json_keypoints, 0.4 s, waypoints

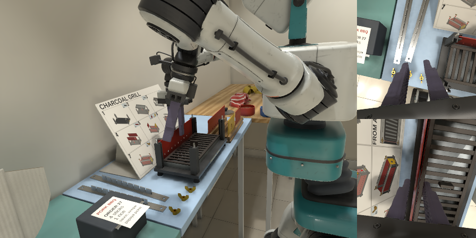R 484 -32 958, 0 0 -100, -100 1 0, 26. L 387 204 1042, 29 11 -95, 33 -94 0, 30. Base. Camera 58 763 1279, 45 -85 -29, -89 -44 -8
{"right": {"points": [483.5, -32.0, 1077.9, 506.7, -32.1, 958.0, 461.0, -31.8, 957.9]}, "left": {"points": [352.2, 191.7, 1156.5, 395.4, 180.8, 1042.4, 378.7, 227.8, 1042.5]}, "base": [0.0, 0.0, 0.000]}

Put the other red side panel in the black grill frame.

{"right": {"points": [465.8, -71.7, 1128.5, 489.1, -71.6, 1008.6, 443.4, -71.7, 1008.4]}, "left": {"points": [352.3, 190.8, 1156.6, 395.6, 179.8, 1042.4, 379.0, 226.9, 1042.5]}, "base": [0.0, 0.0, -0.001]}
